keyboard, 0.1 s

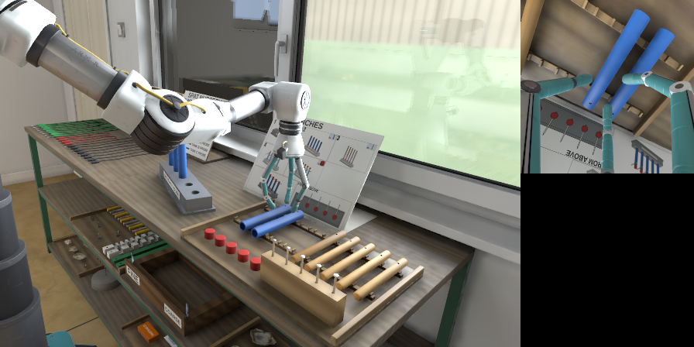R 86 431 949, 0 100 0, -69 0 73, 50, tips 0 -32 200, 27 16 200, -27 16 199. Base. Camera 509, 1 34 94, 100 -4 0

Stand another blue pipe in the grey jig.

> a1 f12 x3 thumb 0 3 -1 index -3 -2 -1 middle 1 -1 0
